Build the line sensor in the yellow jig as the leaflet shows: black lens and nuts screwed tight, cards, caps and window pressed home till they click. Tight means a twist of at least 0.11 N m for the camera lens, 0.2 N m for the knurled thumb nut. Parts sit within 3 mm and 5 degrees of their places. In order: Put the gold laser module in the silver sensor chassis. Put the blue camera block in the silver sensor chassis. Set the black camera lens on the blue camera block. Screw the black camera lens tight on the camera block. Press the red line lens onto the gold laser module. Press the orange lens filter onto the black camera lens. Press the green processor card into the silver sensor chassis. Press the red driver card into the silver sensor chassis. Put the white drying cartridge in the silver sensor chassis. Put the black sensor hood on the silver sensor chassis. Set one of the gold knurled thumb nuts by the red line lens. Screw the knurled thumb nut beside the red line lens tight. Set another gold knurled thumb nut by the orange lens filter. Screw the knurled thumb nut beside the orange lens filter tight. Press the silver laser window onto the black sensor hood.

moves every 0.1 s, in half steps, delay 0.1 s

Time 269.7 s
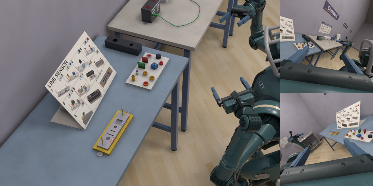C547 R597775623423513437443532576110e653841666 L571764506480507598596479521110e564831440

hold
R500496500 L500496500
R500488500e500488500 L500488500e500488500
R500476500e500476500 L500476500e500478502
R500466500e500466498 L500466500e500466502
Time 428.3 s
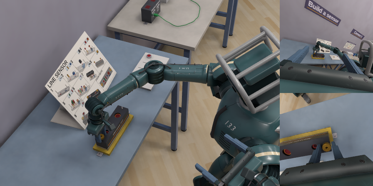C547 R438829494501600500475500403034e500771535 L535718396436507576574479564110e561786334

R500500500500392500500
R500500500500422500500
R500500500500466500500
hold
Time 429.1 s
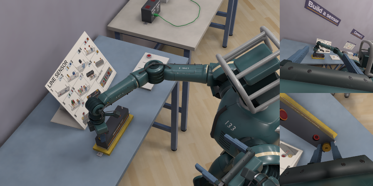C547 R438829494500600500540500408026e500771535 L535718396436507576574479564110e561786334

R498500500500502500500
R498500500500534500500
R498500502500578500500
R498500502500604502500
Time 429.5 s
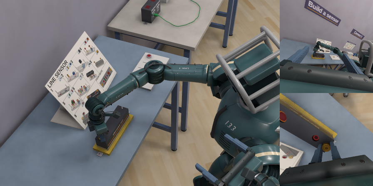C547 R438829494500600500531500405025e500771535 L536718396436507576574479564110e561786334

R498500502502610502500
R498500502502612502500
R498500502502612502500
R498500502502612502500
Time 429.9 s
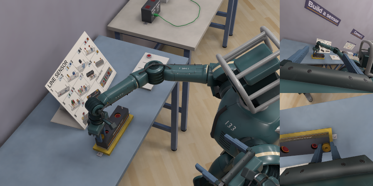C547 R438829493501600500454500411025e500771535 L536718396436507576574479564110e561786334

R499500504502612502500
R499500504502612502500e498492500
R499500504502612502500
R499500504502614502500
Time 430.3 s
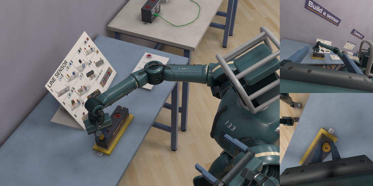C547 R438829493501600500404501473025e500770535 L535718396436507576574479564110e561786334

R499500504502612502500
R499500504501612504500
R501500504501612504500
R501500504502612502500
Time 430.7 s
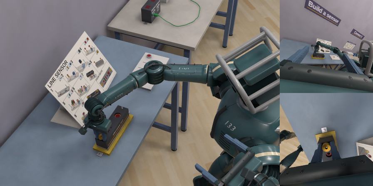C547 R438829493501600499415501553025e500770535 L535718396436507576574479564110e561786333

R502500502502612500500
R502500502502612500500
R502500502502612502500
R502500502502612502500
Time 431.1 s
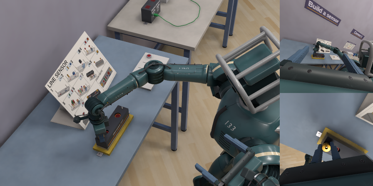C547 R438829493501600499482501598025e500770535 L535718396436507576574479564110e561786333

R502500502502612500500
R502500500502610500500
R502500500502610500500
R502500500502610500500
